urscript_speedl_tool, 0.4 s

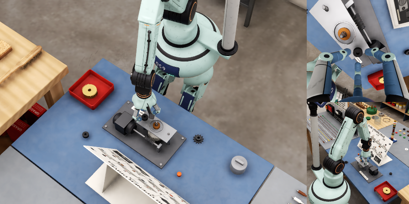R -41 1585 974, 0 100 -1, -98 0 19, 40, tips 0 -28 147, 24 15 147, -24 14 146. Base. Camera 1711, 0 84 55, 100 0 0

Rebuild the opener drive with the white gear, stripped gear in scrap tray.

speedl(in_tool([0.036, 0.105, -0.073, 0.00, 0.00, -1.13]), a=5)
rq_move(183)
set_thumb([0.000, 0.000, 0.000])
set_index([0.000, 0.000, 0.000])
set_middle([0.000, 0.000, 0.000])
set_base([0.000, 0.000, 0.000])
